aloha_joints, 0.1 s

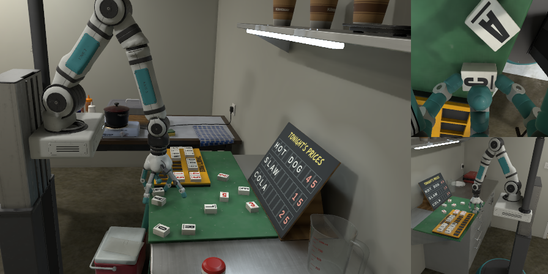R joints 12 25 139 1 16 -152, 386 -67 36, 0 0 -100, -76 65 0, 95, tips 0 -119 127, 112 -36 129, 16 22 147, 13 -17 93, -26 -10 147. Torso joints 806. Base. Camera 365 -1251 653, 15 93 -32, 99 -14 5
[0.207, 0.438, 2.428, 0.011, 0.277, -2.649, 0.60, 0.000, -0.119, 0.127, 0.112, -0.036, 0.129, 0.016, 0.022, 0.147, 0.013, -0.017, 0.093, -0.026, -0.010, 0.147, 0.806, 0.000, 0.000, 0.000]

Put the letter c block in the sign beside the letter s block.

[0.206, 0.383, 2.439, 0.009, 0.320, -2.645, 0.51, 0.000, -0.118, 0.127, 0.112, -0.036, 0.130, 0.007, 0.013, 0.141, 0.013, -0.016, 0.093, -0.017, -0.005, 0.143, 0.806, 0.000, 0.000, 0.000]
